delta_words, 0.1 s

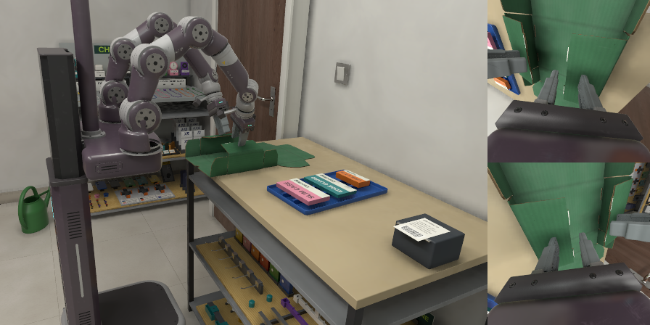R -1 429 1458, -12 89 44, -51 -43 74, 39. L -62 429 1565, 32 89 -31, -40 43 81, 39. Base. Camera 544, 1 34 94, 100 -4 0

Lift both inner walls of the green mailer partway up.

R left 1 down 3 away 1 tipaway 0 open 5 L right 1 down 3 near 1 tipaway 0 open 5 B500500500
